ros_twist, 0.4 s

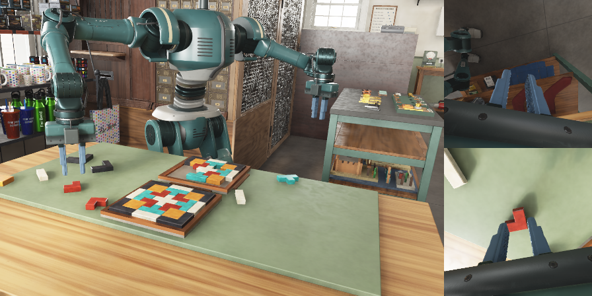R 314 -609 64, 1 0 -100, 29 96 0, 30. L 433 239 144, 0 1 -100, 100 0 0, 24. Base. Camera 1212 -902 403, -72 63 -29, 65 76 5

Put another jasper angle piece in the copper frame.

right_twist: {linear: {x: -0.014, y: 0.013, z: -0.003}, angular: {x: 0.01, y: 0.02, z: -0.02}}
right_gripper: {position: 0.030}
left_twist: {linear: {x: 0.000, y: 0.000, z: 0.000}, angular: {x: 0.00, y: 0.00, z: 0.00}}
left_gripper: {position: 0.024}
cmd_vel: {linear: {x: 0.000, y: 0.000}, angular: {z: 0.000}}
